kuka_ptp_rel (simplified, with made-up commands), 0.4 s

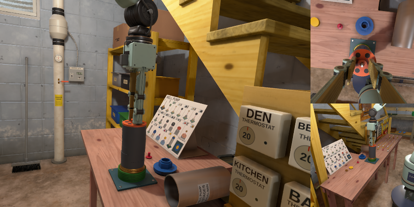R joints 74 11 124 0 45 16, 176 -507 235, 0 0 -100, -100 0 0, 39. Torso joints 15. Camera -472 -287 386, 90 -41 -15, -40 -91 7

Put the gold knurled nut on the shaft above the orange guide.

PTP_REL {A1 -0.04, A2 0.57, A3 -3.81, A4 -0.03, A5 3.29, A6 -1.44}
